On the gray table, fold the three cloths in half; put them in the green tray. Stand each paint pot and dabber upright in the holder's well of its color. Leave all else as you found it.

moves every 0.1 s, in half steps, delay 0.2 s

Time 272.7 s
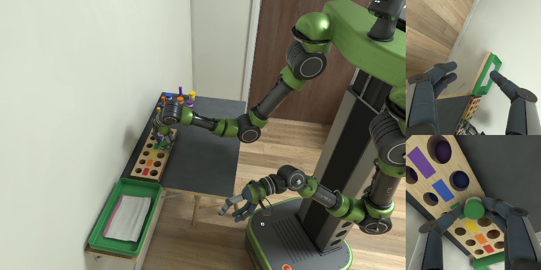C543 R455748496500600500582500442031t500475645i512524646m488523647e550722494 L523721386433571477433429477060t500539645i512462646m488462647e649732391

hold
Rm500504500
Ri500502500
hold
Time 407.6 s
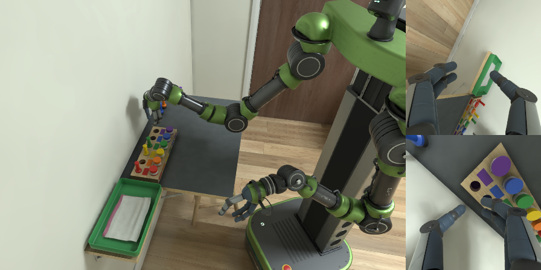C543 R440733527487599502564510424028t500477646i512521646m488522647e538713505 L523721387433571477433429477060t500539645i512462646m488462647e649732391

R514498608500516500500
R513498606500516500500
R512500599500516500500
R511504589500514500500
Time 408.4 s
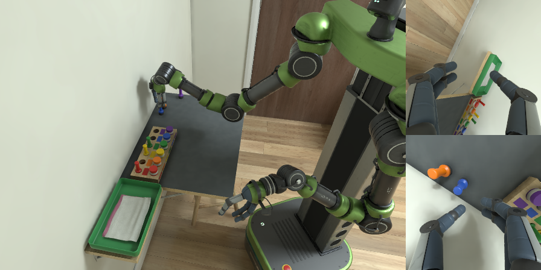C543 R444734558488599503551508414028t500477646i512521646m488522647e536710517 L523721387433571477433429477060t500539645i512462646m488462647e649732391

R505510532500504500500
R504506519
hold
hold
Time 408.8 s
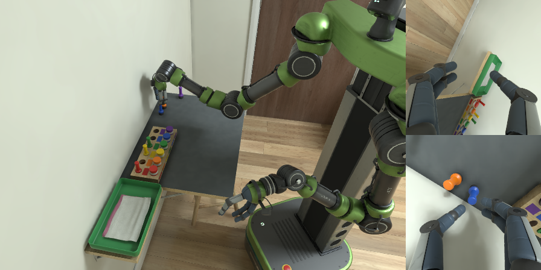C543 R444737566488599502548508413028t500477646i512521646m488522647e536709521 L523721387433571477433429477060t500539645i512462646m488462647e649732391

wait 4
R502496498
hold
hold
R502500498
R502504498
R502512498
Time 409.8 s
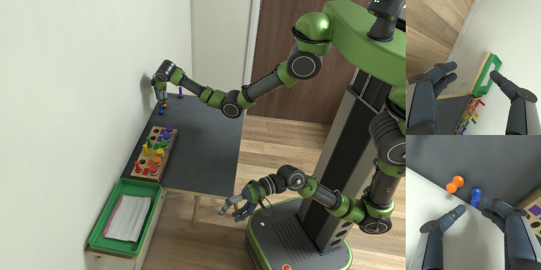C543 R444737567488599502548508413028t500477646i512521646m488522647e536709521 L523721387433571477433429477060t500539645i512462646m488462647e649732391

R502516498
R502522498
R502524498
R502526498
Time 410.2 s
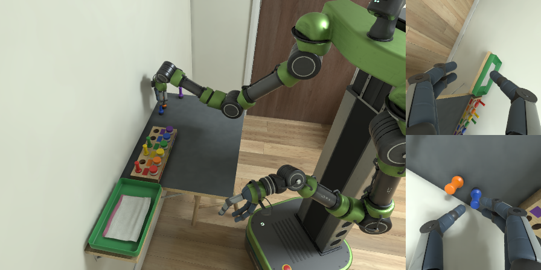C543 R444739567488599503548508413028t500477646i512521646m488522647e537709521 L523721387433571477433429477060t500539645i512462646m488462647e649732391

R502524498
R502520498
R502518498
R502512500
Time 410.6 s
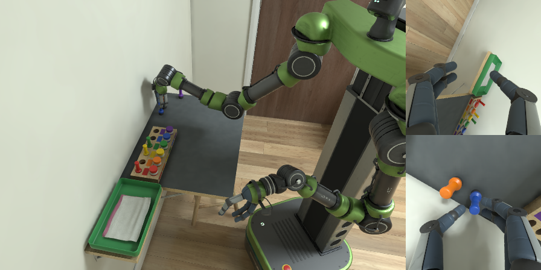C543 R444744567488599502548508413028t500477646i512521646m488522647e538710521 L523721387433571477433429477060t500539645i512462646m488462647e649732391

R502508500
R502504500
hold
hold
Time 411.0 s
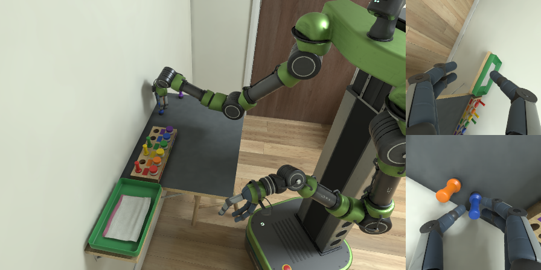C543 R444746567488599502548508413028t500477646i512521646m488522647e538711520 L523721387433571477433429477060t500539645i512462646m488462647e649732391

hold
Rt500505500i500496500m500496500
Rt500506500m500495500
Ri500495500m500495500
Rt500506500i500495500m500495500
Rt500506500i500495500m500495500
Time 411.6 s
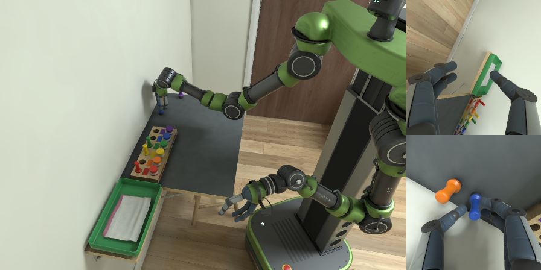C543 R444747567488599503548508413022t500480646i512519646m488520647e538711520 L523721387433571477433429477060t500539645i512462646m488462647e649732391

Rt500506500i500495500m500495500
Rt500506500i500495500m500495500
Rt500506500i500495500m500494500
Rt500501499i500495500m500499499
